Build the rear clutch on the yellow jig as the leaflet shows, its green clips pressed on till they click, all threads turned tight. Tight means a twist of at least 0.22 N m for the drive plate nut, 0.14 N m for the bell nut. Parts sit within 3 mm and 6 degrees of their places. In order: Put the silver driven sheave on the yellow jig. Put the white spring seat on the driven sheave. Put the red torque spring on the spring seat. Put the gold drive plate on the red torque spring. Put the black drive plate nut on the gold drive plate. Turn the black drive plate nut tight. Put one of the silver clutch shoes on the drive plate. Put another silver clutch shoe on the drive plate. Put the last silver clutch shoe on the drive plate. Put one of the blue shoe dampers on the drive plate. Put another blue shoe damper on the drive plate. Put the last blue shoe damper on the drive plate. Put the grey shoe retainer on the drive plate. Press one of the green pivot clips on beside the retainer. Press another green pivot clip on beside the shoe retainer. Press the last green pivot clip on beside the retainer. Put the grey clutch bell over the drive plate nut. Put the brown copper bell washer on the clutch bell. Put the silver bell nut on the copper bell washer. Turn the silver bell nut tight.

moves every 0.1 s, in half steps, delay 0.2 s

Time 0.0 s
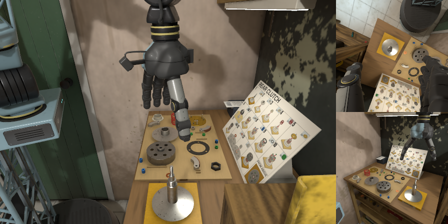C527 R499561365499600500463500593152t500408676i530590678m500590678r470590678e398441392

hold
Ri500503499r500503499
Ri500513494r500513494
Ri500520490r500520490
Ri500527483r500527483
Ri500521485r500521485
Ri500514489r500514489
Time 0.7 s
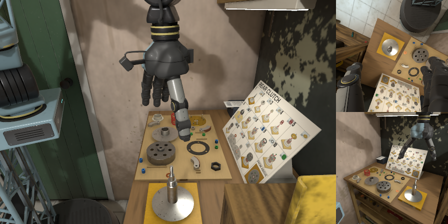C527 R499561365499600500463500593152t500407676i530610668m500590678r470610668e398441392

Ri500507494r500507494
hold
hold
R500494500t500504500m500497500
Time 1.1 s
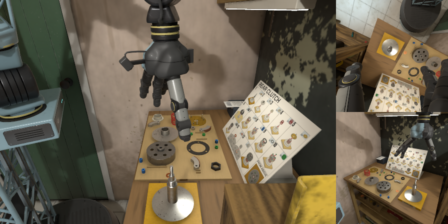C527 R499561365499600500463500593152t500407676i530624657m500590678r470624657e398441392

R500486500t500507500m500493500
R499476506t500510500m500490500
R498470517500502500500t500510499m500490499
R498472535t500509499m500490499
R495480552500502500500t500508500m500490500
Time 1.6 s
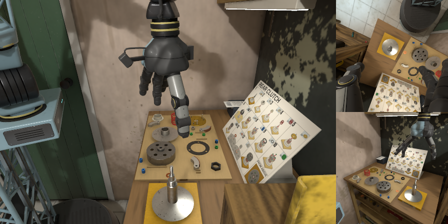C527 R499557366499600500464500593141t500416676i530625657m500581679r470625657e397440394

R495490567500502500500t500507500m500490500
R494500575500504500500t500506500m500489500
R493510577t500507500m500489500
R495518577500504500500t500507500m500489500
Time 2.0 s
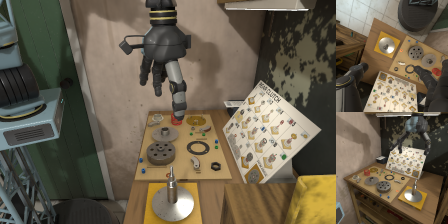C527 R498554379499600499466500594116t500427676i530625657m500566678r470625657e394438400

R494524575t500508499m500489500
R494528573502504500500t500509500m500489500
R494532571t500509500m500489500
R495536569502502500500t500509500m500489500
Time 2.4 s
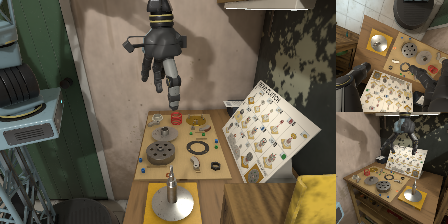C527 R497558392499600499468501595097t500434676i530625657m500554678r470625657e394437404

R495540567500502500500t500509500m500495500
R494542565500504500500t500509500m500496500
R495542567502504500500t500509500
R495544567t500510500m500498500
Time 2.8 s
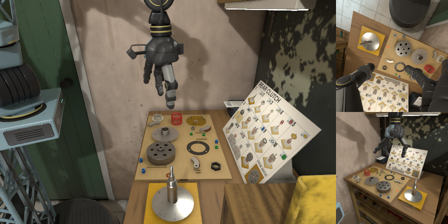C527 R496565406499600499470501595077t500444676i530625657m500544678r470625657e396437406

R496544564502502500500t500501500m500498500
R496544564500504500500t500509499i500496503m500482497r500496503
R494544565t500502500i500501500m500499500r500501500
R494546565502504500500t500504500i500501499r500501499
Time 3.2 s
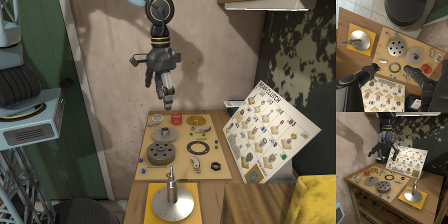C527 R495574420500600500472500596067t500451676i530624657m500541678r470624657e401439407

R494546563e533512501
R495546561502502500500
R496546562500502500500m500502500
R496548562500504500500
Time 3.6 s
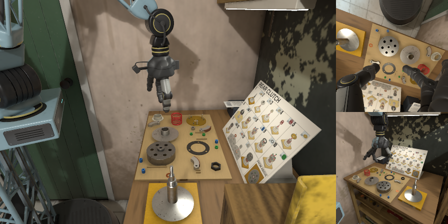C527 R493584433499600500474500597062t500455676i530624657m500540678r470624657e409441408

R494548563
R495550559502504500500
R494550557
R496550556502504500500
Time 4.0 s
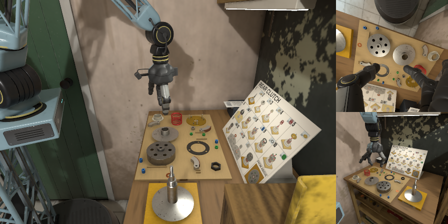C527 R493594445499600499476500597063t500456676i530624657m500541678r470624657e417445412

R497546550
R498546544500502498500
R497544533500502498500
R497540525
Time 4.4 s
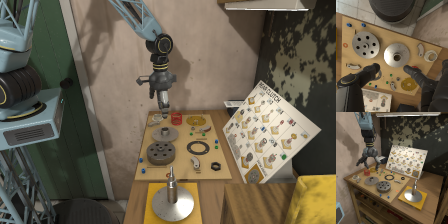C527 R492604456499600500479500598063t500456676i530624657m500541678r470624657e426449417

R499534515
R497528507502502500500
R499520504
R500512500
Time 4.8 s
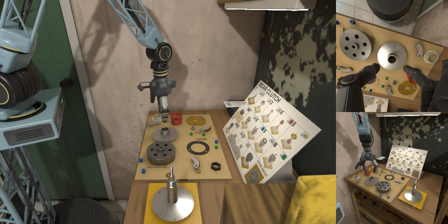C527 R491612461500600500480500598063t500456676i530624657m500541678r470624657e431452420

R500506500
hold
hold
R500500500
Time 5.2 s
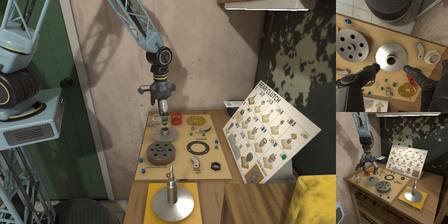C527 R491614461500600500481500598063t500456676i530624657m500541678r470624657e432453420

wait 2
R500502500
R500512500
R500524500
R498536500
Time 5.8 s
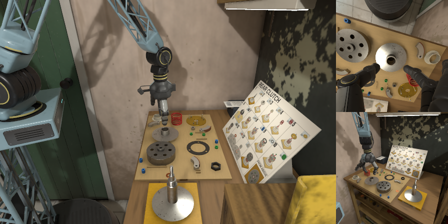C527 R491615461500600500481500598063t500456676i530624657m500541678r470624657e433453420

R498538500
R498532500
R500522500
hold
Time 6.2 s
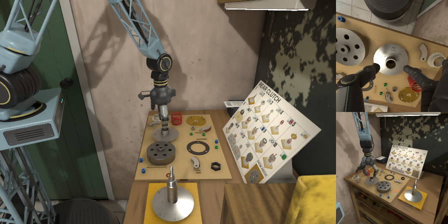C527 R491622461500600500481500598063t500456676i530624657m500541678r470624657e438457422

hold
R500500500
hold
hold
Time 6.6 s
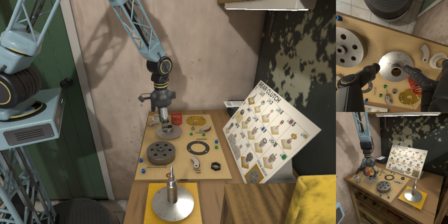C527 R491623461500600500481500598063t500456676i530624657m500541678r470624657e439458423

R510504508
R520510514
R520520514
R512526508
R502528502
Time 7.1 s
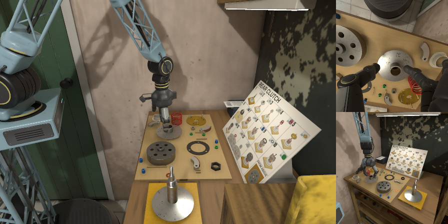C527 R494625463500600500480500598063t500456676i530624657m500541678r470624657e442460424

R502524500
hold
hold
hold
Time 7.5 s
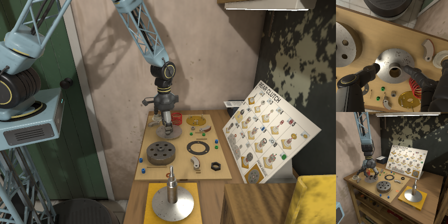C527 R495630463500600500481500598063t500456676i530624657m500541678r470624657e445463425

Rt500504500m500497500
Rt500507500m500493500
Rt500510500m500490500
Rt500511500m500489500
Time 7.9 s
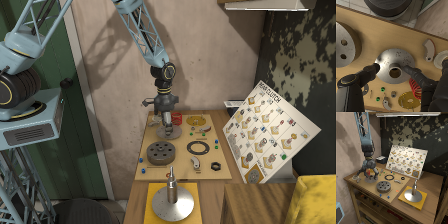C527 R495630463500600500481500598060t500457676i530624657m500540678r470624657e445463425

Rt500501500m500499500
Rt500504498i500497503m500491497r500497503
Rt500513495i500495505m500477492r500495505
Rt500523492i500493506m500463485r500493506
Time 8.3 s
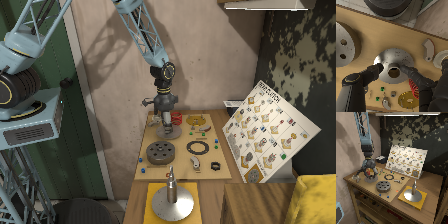C527 R494630463500600500480500598044t500465676i530624657m500533678r470624657e445463425

Rt500522492i500492506m500466485r500492506
Rt500523492i500492506m500473488r500492506
Rt500513497i500492506m500490498r500492506
Rt500488506i500510492m500524512r500510492
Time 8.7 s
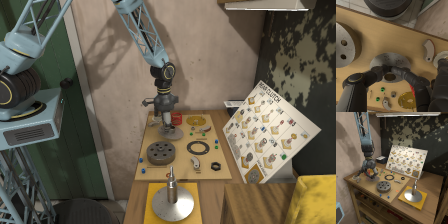C527 R494630463500600500481500598000t500484670i530616664m500502666r470616664e445463425

hold
hold
Rt500494502m500508502
Rm500501500
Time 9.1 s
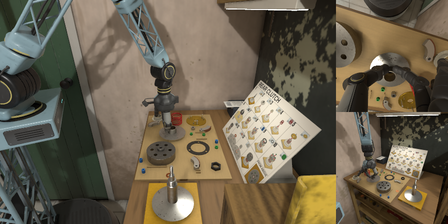C527 R495630463500600500481500598022t500476675i530623659m500521677r470623659e445463425

Rt500497500m500503500
Rt500494500m500507500
Rt500491500m500510500
Rt500489500m500511500
Rt500489500m500511500
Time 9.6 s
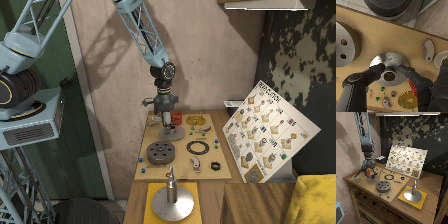C527 R495630463500600500481500598037t500469676i530625657m500529678r470625657e445463425

Rt500492500
hold
hold
hold
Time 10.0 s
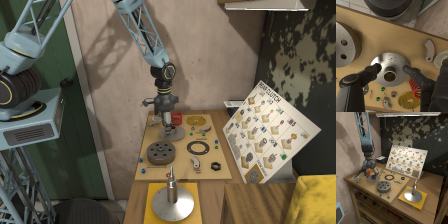C527 R495630463500600500481500598059t500458676i530625657m500541678r470625657e445463425

R500498500
R500486500
R500472500
R500466500
R500470500
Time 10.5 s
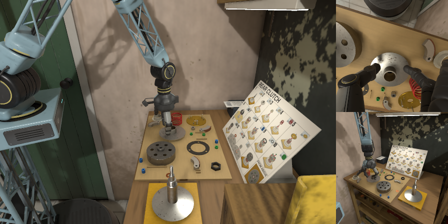C527 R495628463500600500481500598061t500457676i530625657m500541678r470625657e443461425

R498484500498500500500
hold
hold
hold
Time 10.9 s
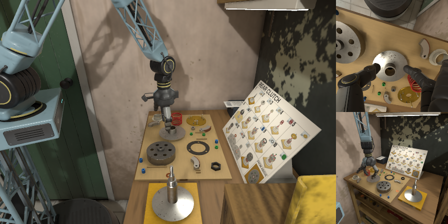C527 R494624463500600500480500598061t500457676i530625657m500541678r470625657e441459424

R502492500500496500500
R504484501500490500500
R512478499500480500500
R518482500500472500500
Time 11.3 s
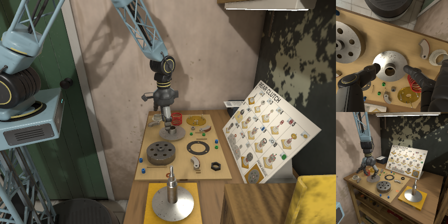C527 R495623463500600499479501598061t500457676i530625657m500541678r470625657e440458423

R526492498500468500500
R525504501500468500500
R520512499500474500500
R513514501500480500500
